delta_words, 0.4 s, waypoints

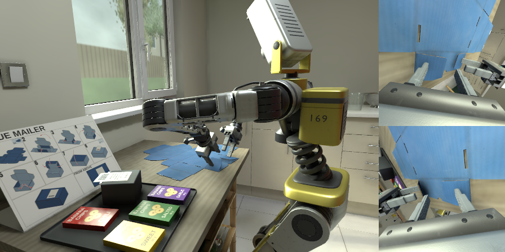R 178 361 1101, -41 75 -53, 45 66 59, 62. L 104 353 1004, 39 77 50, 47 -64 61, 65. Base. Camera 403, -1 20 98, 100 3 0

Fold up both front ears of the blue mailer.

R right 9 up 17 away 11 tipaway 2 tipright 2 open 1 L left 8 up 9 near 11 tipnear 1 close 3 B500500500
